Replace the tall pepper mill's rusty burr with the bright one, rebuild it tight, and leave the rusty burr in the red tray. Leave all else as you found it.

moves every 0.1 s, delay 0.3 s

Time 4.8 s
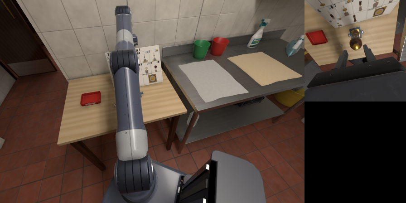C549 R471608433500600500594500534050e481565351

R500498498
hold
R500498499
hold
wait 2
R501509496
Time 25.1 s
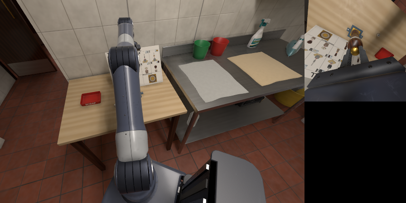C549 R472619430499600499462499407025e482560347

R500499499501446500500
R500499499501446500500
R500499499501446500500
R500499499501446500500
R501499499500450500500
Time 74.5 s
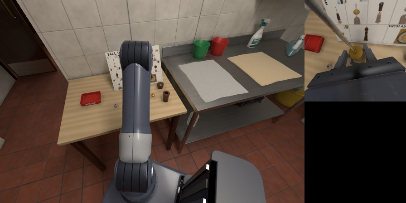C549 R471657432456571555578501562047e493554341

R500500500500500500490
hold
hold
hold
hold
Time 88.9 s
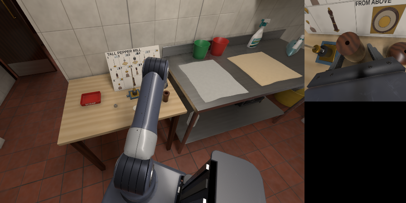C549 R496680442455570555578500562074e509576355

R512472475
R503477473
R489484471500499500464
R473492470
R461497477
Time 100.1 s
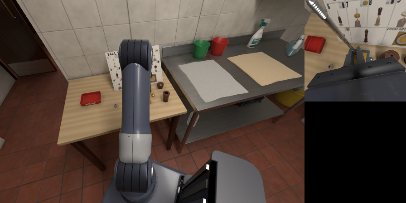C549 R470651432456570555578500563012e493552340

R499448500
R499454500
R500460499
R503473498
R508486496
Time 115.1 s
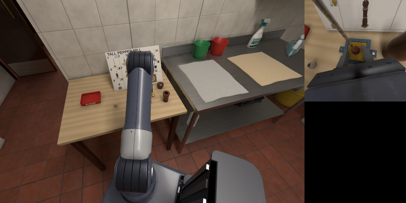C549 R471681430456571555578500563042e495568352

hold
R500499499500500500460
R500499499500500500460
R500499499500500500462
hold
hold
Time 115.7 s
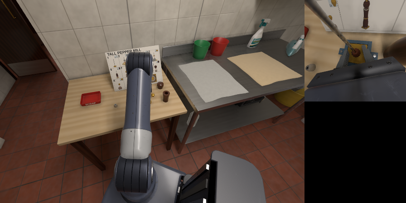C549 R471681432456571555578500563039e494569354

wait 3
R500490499
R500479499
R500466499
R500456499
R500452499
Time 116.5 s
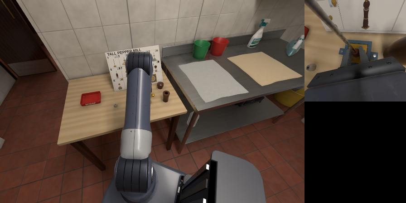C549 R471680432456571555578500563025e494568353

R500451500
R500451500
R499450499
R499450499
R500451500
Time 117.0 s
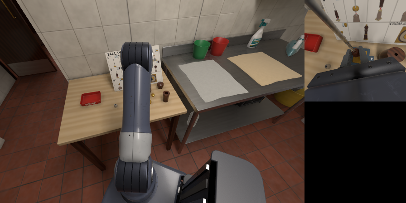C549 R471657432456571555578500562025e494554342

R500451500
R500452499
R500457499
R499464499
R496476497
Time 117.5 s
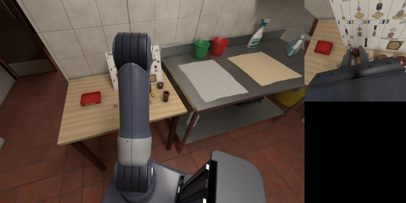C549 R471630432456571555578500562025e493543329

R492486493
R484494487
R478498482
R479499482
R484499486
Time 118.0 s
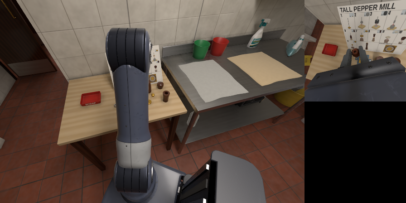C549 R469614430456571555578500562025e492538321

R492500493
hold
hold
hold
R500499499
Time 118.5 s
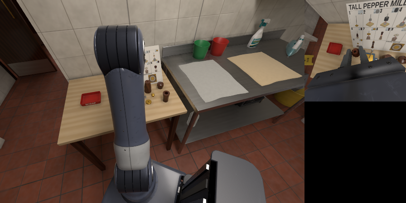C549 R460613423456571555578500562025e489535315

R495502499
R488508499500499499500
R478516498499498498500
R468523497497497498500
R462528497496496497500
R460530497497496497500
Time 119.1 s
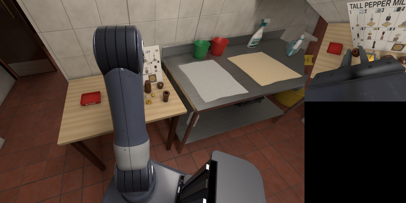C549 R458615423456571555578500563025e488535316

R460529497497496497500
R460529496496496497500
R460529496497496497500
R459530496497496497500
R460529497497496497500
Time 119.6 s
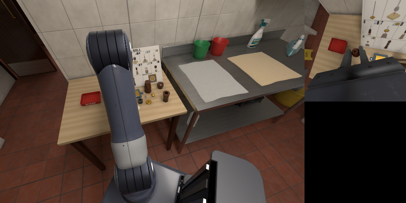C549 R437630422457577547573500568025e479541325

R461528497497496497500
R461528496497496496500
R460529496497496496500
R461529496497496497500
R462528497497496497500
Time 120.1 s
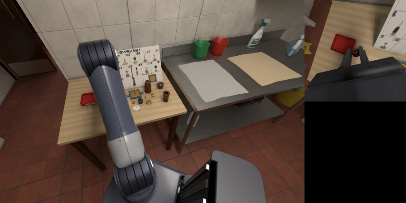C549 R415647421459583538568500574025e466551334

R467524497498496497500
R475518497498497498500
R485510498499498499500
hold
R500499499
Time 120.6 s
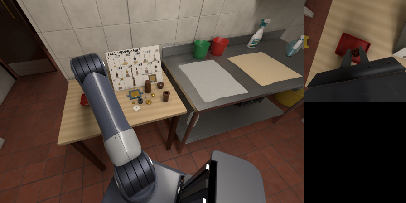C549 R394663420462588530562500579025e452565341

hold
R501499499
hold
hold
R501499500
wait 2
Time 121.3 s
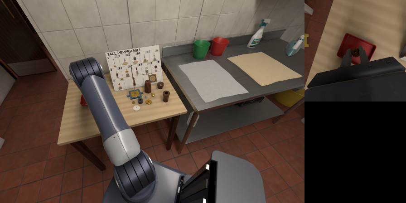C549 R390666419463588529560500580025e450569342

hold
R499508498
R497517498
R496525498
R497527498
R498525499
R499521499
R500514499
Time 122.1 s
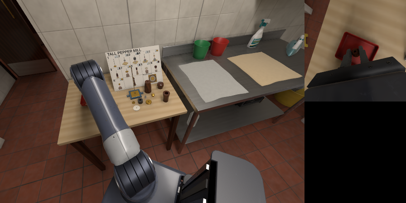C549 R389673419463588528560500580025e448573343

R501507499
hold
hold
R500499499500501500517
hold
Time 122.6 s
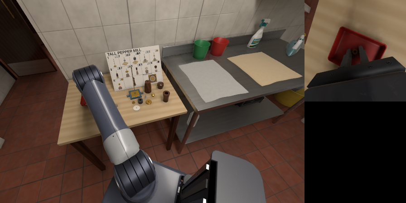C549 R388683419462588529560500580025e446579346

hold
R501499500
R501498500
R502489499
R503479497
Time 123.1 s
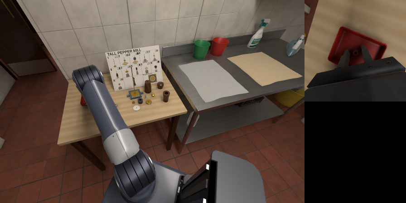C549 R388683419463588529561500579042e446579346

R507473496
R511473494500501501500
R521482491502502503500
R532493488503503504500
R539499486504504505500
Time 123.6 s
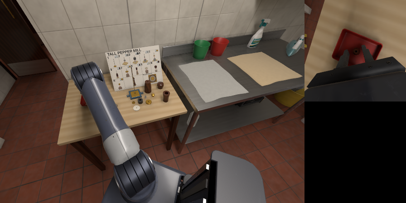C549 R390676418463588529561500579042e448574344

R540500484504505505500
R536501486504505504500
R530501489503504503500
R525501490502502502500
R522501492502502502500
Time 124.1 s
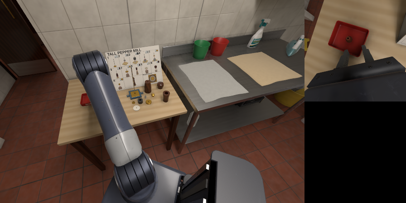C549 R406671411458583537566500575042e457560339

R520501492502502502500
R520501492502502503500
R521500491503502503500
R524501491503503503500
R529501489503504503500
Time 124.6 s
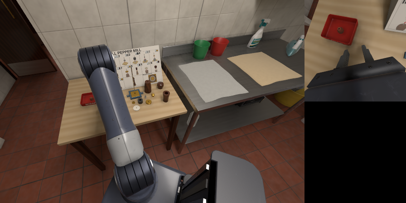C549 R420672406456579543570500571042e464556338

R533501488504504503500
R530500489504503503500
R524500491504503502500
R513500495
hold
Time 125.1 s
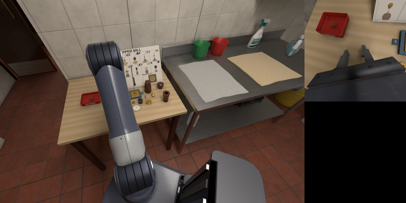C549 R434673401455573550575500567042e471553338

hold
hold
R500500499500500501500
R499505501
R497513504
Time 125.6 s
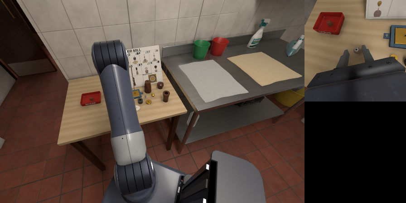C549 R441673398455571554576499565042e474552338

R494520506
R493523507
R494520506
R497512504
R499505501
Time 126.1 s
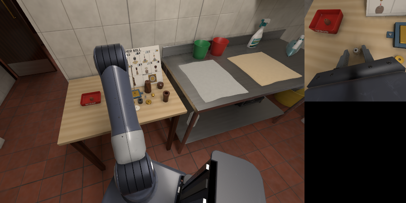C549 R439680400454570554576500565042e473557342

hold
R500499500
R500499500500500500460
R500499500500499500460
R500499499500499500463
hold
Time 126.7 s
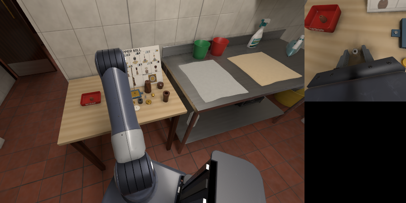C549 R438684402454570554576500565042e471563346

hold
hold
R501489500
R502476501
R506462504500501500500
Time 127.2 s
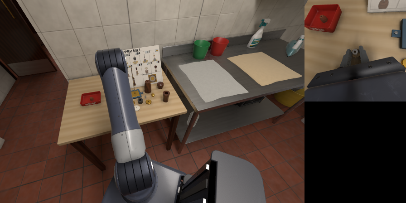C549 R437684402454571554576500565027e471562346

R509454508
R513453511
R515457513
R515459513
R515459513500501500500
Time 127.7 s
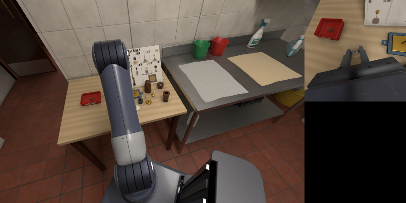C549 R440667405454571554576500565027e475552338

R516457514
R517455515500501500500
R517454515
R518452515
R518452515500501500500
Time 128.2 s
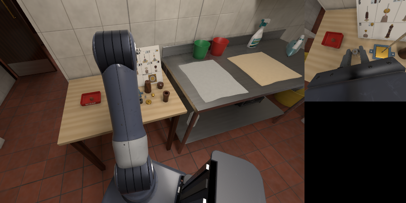C549 R449644412454570554577500564027e483541325

R517454515
R514463512500501500500
R510474508
R505486504
hold
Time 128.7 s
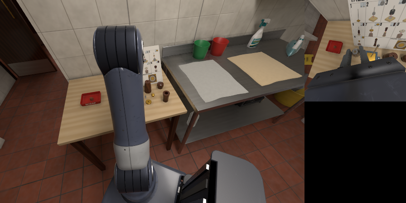C549 R459618421455571555578500563027e488535316

hold
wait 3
R498500500
hold
hold
hold
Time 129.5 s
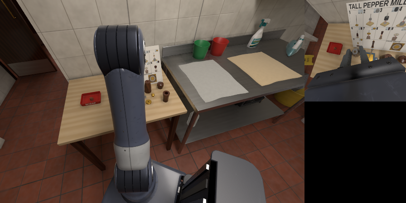C549 R461614422455571555578500563027e489535315

R508500506
R517500514
R522501519
R521502518
R515506513
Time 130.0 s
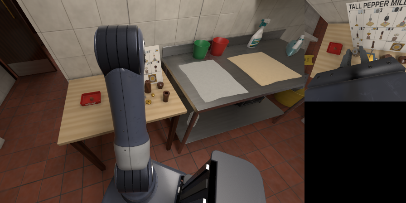C549 R461614424456571555578500563027e489535316

R508510506
R503511502
R501509500
R500505499
hold
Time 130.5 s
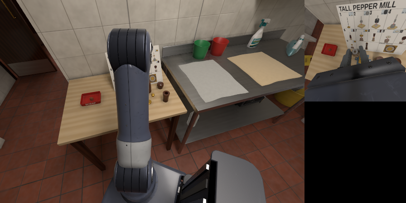C549 R470617432455571555578501563027e493539323

hold
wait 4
R500498499
hold
R500499499
hold
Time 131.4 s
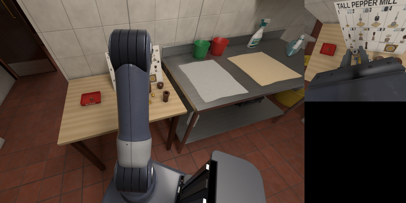C549 R471619432455571555578500563027e493540324

R500501499
R500511499
R500524499
R500538499
R500548499
R500553500
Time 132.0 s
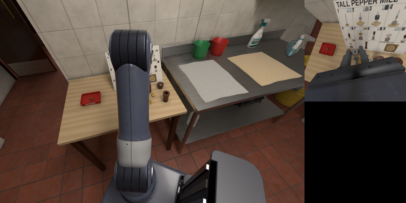C549 R471623432455571555578500563027e493540325

R500555500
R500555499
R500553499
R500552499
R500550499
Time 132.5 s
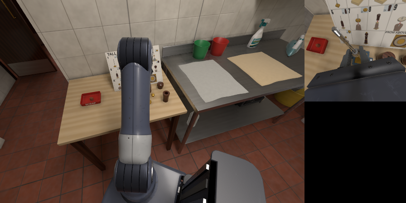C549 R471651432455571555578501563026e493550337

R500542499
R500532499
R500520499
R500511499
R500504499
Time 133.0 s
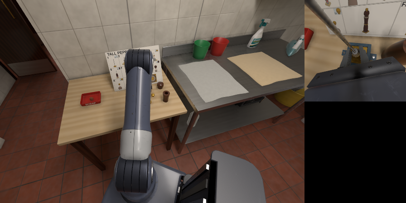C549 R471677432455571555578500563026e494565351

hold
hold
R500500499500500500516
hold
hold
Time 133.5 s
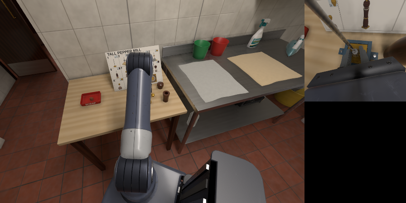C549 R471682432455570555578500563026e494569354

hold
R502496496
R507492490
R513487482
R518484475
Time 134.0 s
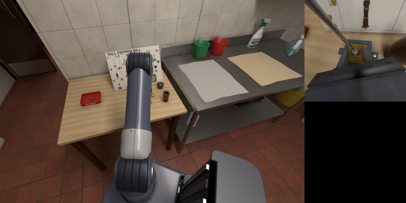C549 R471682431455571555578500563042e494570354

R522484468500500500512
R522487463
R518491465
R513494473
R508496483
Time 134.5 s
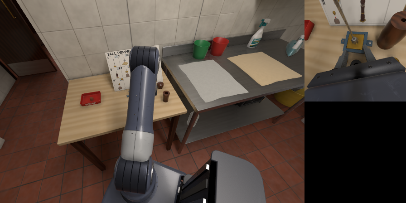C549 R480674419455570555578500562053e499561347

R503498493
hold
hold
hold
R498508502
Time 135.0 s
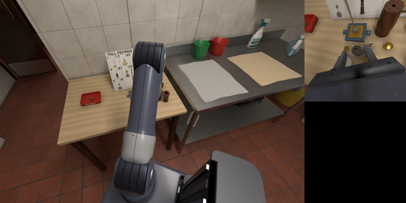C549 R485672409455570555578501563054e503554341

R496517505500500499500
R494522506
R493523506
R495517504
R498508502
R499502501
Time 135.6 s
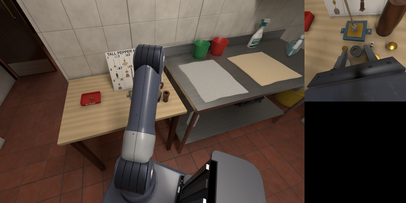C549 R483678410456571555578500563054e503559346

hold
hold
R500499499500500500460
R500499499500500500460
R500500499500500500460
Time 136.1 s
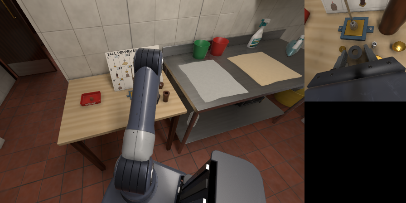C549 R482683412456571555578500563054e502564349

R500500499500500500460
hold
hold
R500488500
R499475500
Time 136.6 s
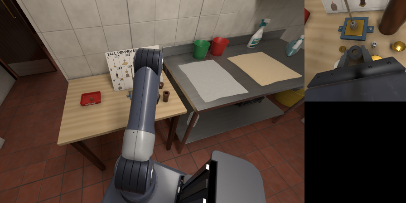C549 R482683412456571555578500563038e502564349

R498460502
R497450504
R496445506
R495445507
R494445508
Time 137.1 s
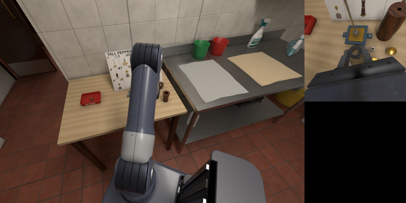C549 R481668413456571555578500563038e500553340

R494445509
R495446508
R495445508
R495446508
R495448508
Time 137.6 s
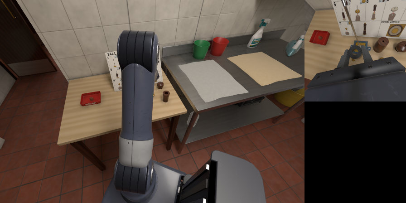C549 R479641417456571555578500563038e497542326

R496458506
R497471504
R498484502
hold
hold
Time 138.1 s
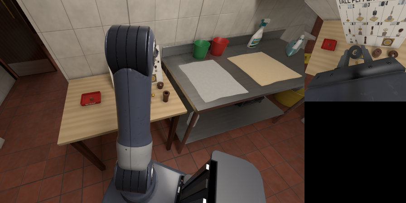C549 R477615421456571555578500563038e494535315

hold
hold
hold
R500500500
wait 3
R494500508
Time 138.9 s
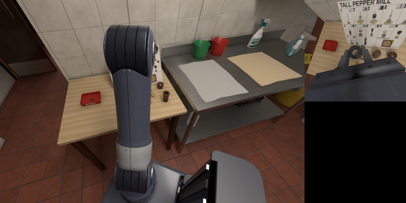C549 R476613422456571555578500563038e494534314

R489500517
R487502521
R488503520501500501500
R491508513
R496515505
R499522500
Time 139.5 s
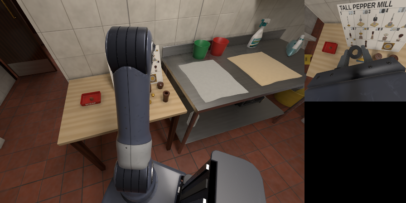C549 R473613428456571555578500563038e493537319

R500529500
R500541499
R500550499
R501553499
R501553499
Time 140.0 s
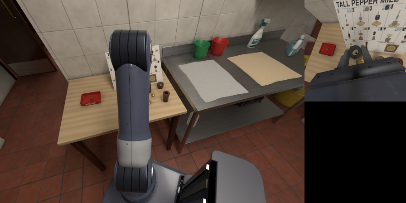C549 R470624432455570555578500563038e493541326

R500554499
R500553499
R500552499
R500550499
R500541499
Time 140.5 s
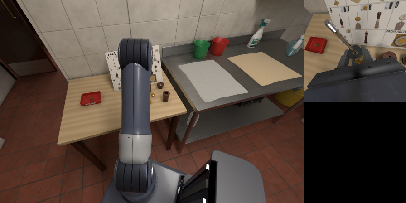C549 R470656432455570555578500563038e494555343

R500531499
R500520499
R500510499
R500503499
R500500499
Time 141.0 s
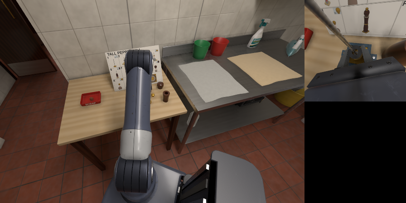C549 R470678432455570555578500563038e494567352

hold
hold
R500500499500500500516
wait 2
R500499499
R503496495
